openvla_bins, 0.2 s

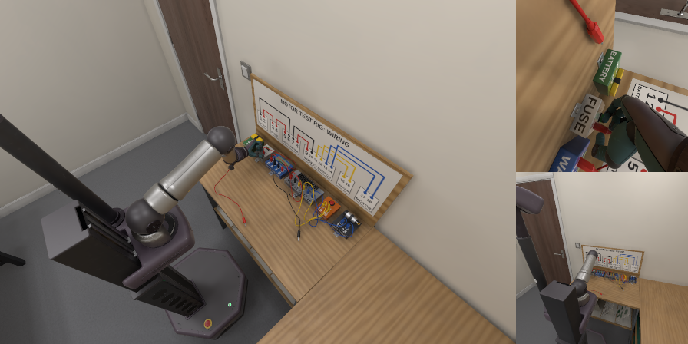R 37 -109 1320, 92 19 34, -9 -74 66, 10, tips 17 29 106, 18 64 108, 6 43 73, -10 41 63, -22 39 58. Base. Camera 1862, -7 -60 -80

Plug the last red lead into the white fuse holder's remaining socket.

108 131 116 132 126 155 27 128 128 128 128 128 128 128 128 128 128 128 129 128 128 128 128 128 128
